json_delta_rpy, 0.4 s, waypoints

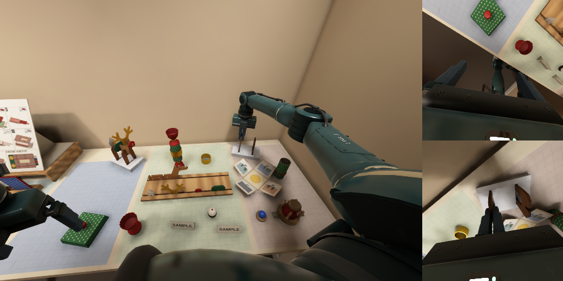R 588 -419 103, -4 3 -100, -63 -78 0, 5. L 340 248 218, 0 0 -100, 0 -100 0, 110. Base. Head -24 39. Camera 108 -34 560, 71 -31 -63, -40 -92 0

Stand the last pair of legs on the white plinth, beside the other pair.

{"right": {"position": {"x": -4.7, "y": 2.9, "z": -10.2}, "rotation": {"roll": -1.7, "pitch": -2.3, "yaw": 0.1}, "grip": 0.00}, "left": {"position": {"x": 0.1, "y": -0.1, "z": -0.1}}, "base": {"forward": -0.1, "left": 0.0, "turn_left": 0.0}, "head": {"pan": 0.1, "tilt": 0.0}}
